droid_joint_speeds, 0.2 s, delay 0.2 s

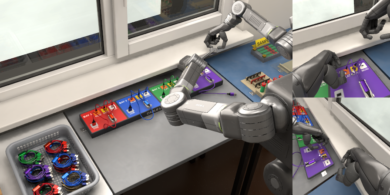R joints 77 12 -28 27 60 -80 -29, 671 -173 119, -29 18 -94, 79 59 -14, 9, tips 18 30 106, 17 64 108, 6 43 74, -10 40 66, -21 39 59. L joints 67 15 -74 72 32 -46 75, 648 -31 60, 13 -42 -90, -99 -4 -12, 9, tips 18 -30 106, 18 -64 108, 7 -44 74, -10 -41 66, -21 -39 59. Torso joints 243. Base. Camera -462 888 1160, 64 -38 -67, -51 -86 0

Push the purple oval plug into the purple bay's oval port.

[0.00, 0.00, 0.00, 0.00, 0.00, 0.00, 0.00, 0.90, 0.000, 0.000, 0.000, 0.000, 0.000, 0.000, 0.000, 0.000, 0.000, 0.000, 0.000, 0.000, 0.000, 0.000, 0.000, 0.17, -0.15, -0.21, -0.20, 0.15, -0.14, -0.52, 0.90, 0.000, 0.000, 0.000, 0.000, 0.000, 0.000, 0.000, 0.000, 0.000, 0.000, 0.000, 0.000, 0.000, 0.000, 0.000, 0.000, 0.000, 0.000, 0.00]
